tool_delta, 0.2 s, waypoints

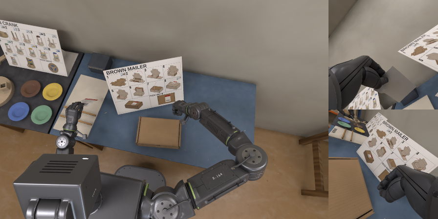R 67 936 340, -17 98 -12, -58 0 81, 0, tips 8 33 101, 17 39 104, 3 41 105, -10 42 102, -23 44 92. L -425 919 377, 17 47 87, -8 88 -46, 0, tips 13 -37 103, 16 -44 105, 3 -44 104, -10 -41 100, -23 -41 92. Base. Camera 1098, 1 93 36, 100 -1 0

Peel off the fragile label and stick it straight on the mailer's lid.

R500498499500500500500t500500500i500500500m501499499 L501500497500500500500t503482491i501515492m501507496l500500500 B480476509
